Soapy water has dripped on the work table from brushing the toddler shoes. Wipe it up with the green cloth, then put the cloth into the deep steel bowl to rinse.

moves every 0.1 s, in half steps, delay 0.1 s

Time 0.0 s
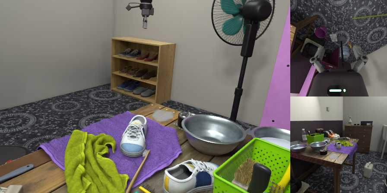C519 R496513577500600500491500600070e474465567

hold
R498500486500502500500
R495500465502506499500
R493500437502512499500
R488500413500516500496
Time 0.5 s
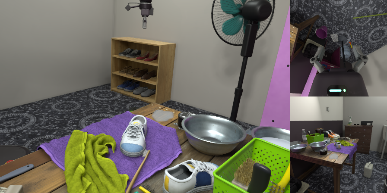C519 R496513572500600500494500600070e473465564

R486500398500520500500
R485500397500520500497
R486500394500520500500
R486500394498518501500
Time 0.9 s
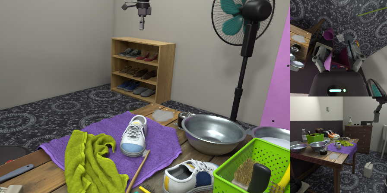C519 R493513550500600500508500600064e470465545

R486500394498518501500
R487500396500520500496
R487500396500520500500
R487500396500520500500
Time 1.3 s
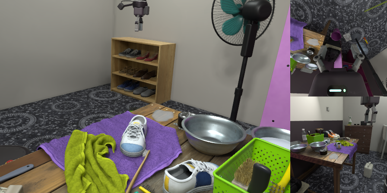C519 R490513528500600501522499598060e466465525

R486500394498520501500
R485500397498520501497
R487500396500518500500
R487500396500518500500
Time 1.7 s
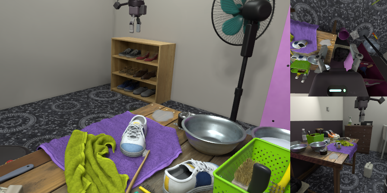C519 R487513505500600500536500593057e463465505

R487500396498520501500
R485500397498520501497
R485500397500520500500
R486500394500520500500
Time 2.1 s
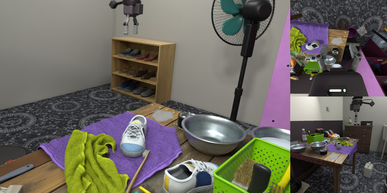C519 R484513483500600500549500587054e460465486

R487500396500518500500
R487500396498518501500
R487500396498520501500
R487500396499520498500
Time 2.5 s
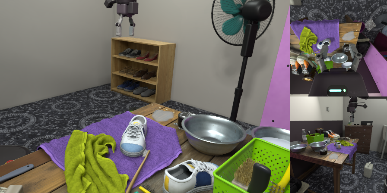C519 R481513460500600501561500579054e457465466

R487500396499520498500
R485500397498520501500
R485500397498518501500
R487500396500518500500
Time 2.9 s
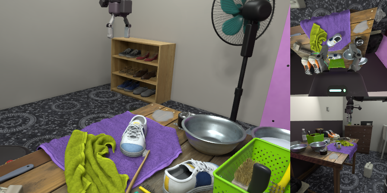C519 R478513438500600500572500569054e454465446

R487500396500520500500
R487500396498520501500
R487500396498520501500
R487500396500518500500
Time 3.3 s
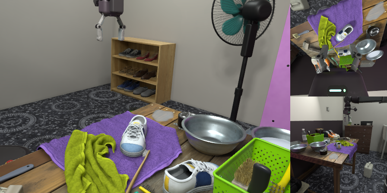C519 R475513415500600500581500558054e452465426

R487500396500518500500
R485500397498520501500
R484500395498520501500
R485500397500520500500
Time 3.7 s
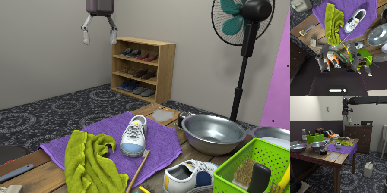C519 R472513393500600500589500546054e451465406

R489500408500516500500
R492500431500512500500
R494500459498508501500
hold
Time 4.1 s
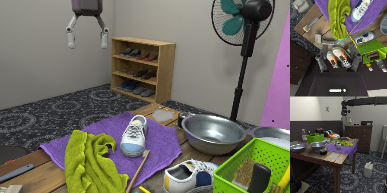C519 R470513375500600501593500536054e449465389

R501500497
hold
R500500500
hold
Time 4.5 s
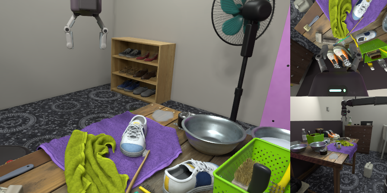C519 R470513374500600500594500535054e449465387

hold
R500506500e500506500
R500518500e500518500
R500530500e500530500
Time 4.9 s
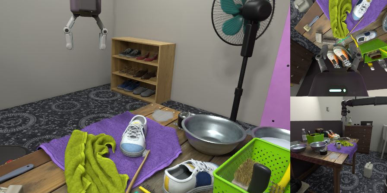C519 R470514374500600500594500535054e449465387

R500540500e500538500
R501550502e500544500
R501558502e500546500
R500558500e500544500
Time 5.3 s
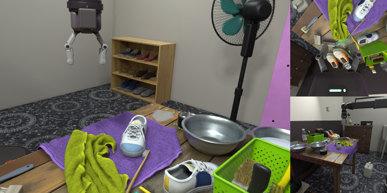C519 R470523374500600500594500535054e449473387

R500560500e499544498
R500558500e499544498
R500556500e499544498
R500558500e499544498
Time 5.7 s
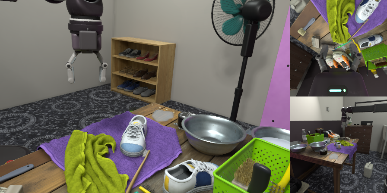C519 R470533374500600500594500535054e449483387

R500558500e499544498
R500558500e500544500
R500558500e500544500
R502556499e500544500
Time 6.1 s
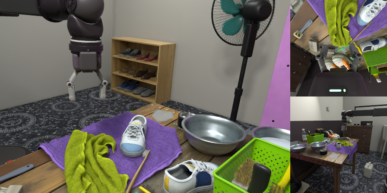C519 R470543374500600500594500535054e449493387

R502558499e500544500
R500556500e500544500
R500556500e498544501
R500552500e498544501
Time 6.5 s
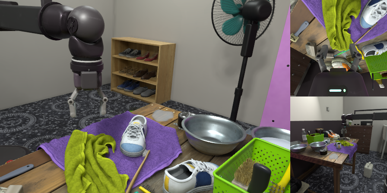C519 R470553374500600500594500535054e449503387

R500544500e498544501
R500530500e498530501
hold
hold
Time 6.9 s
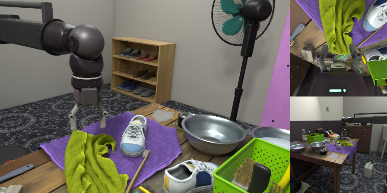C519 R470561374500600500594500535054e449512387

hold
hold
R492500510
R485500520
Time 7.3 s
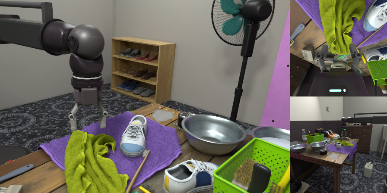C519 R470561374500600500594500535054e449512387

R488500517499502498500
hold
R500500500502500499500
hold
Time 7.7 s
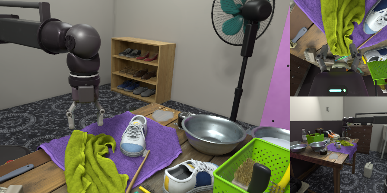C519 R468561377500600500594500534054e446512390

hold
hold
R500508500e500510500
R500524500e500524500
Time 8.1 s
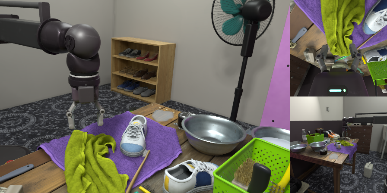C519 R468561377500600500594499534054e446512390

R500542500e500538500
R500554500e500546500
R500558500e500546500
R500556500e500544500
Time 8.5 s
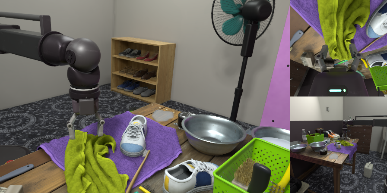C519 R468569377500600500594499534054e446519390

R500558500e500544500
R500556500e500544500
R500548500e500544500
R500532500e500532500
